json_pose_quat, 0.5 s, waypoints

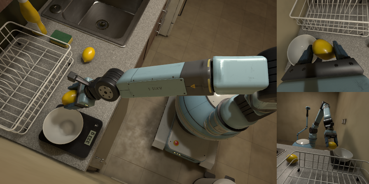R 476 -739 1047, 21 -69 -69, -95 -32 2, 66. Camera 660 -472 1734, -42 -5 -91, -36 93 11
{"arm": {"position": [0.476, -0.739, 1.047], "rotation": [0.237, 0.750, -0.534, 0.311], "gripper": 0.066}}

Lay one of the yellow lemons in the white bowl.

{"arm": {"position": [0.577, -0.749, 1.026], "rotation": [0.182, 0.805, -0.473, 0.308], "gripper": 0.064}}
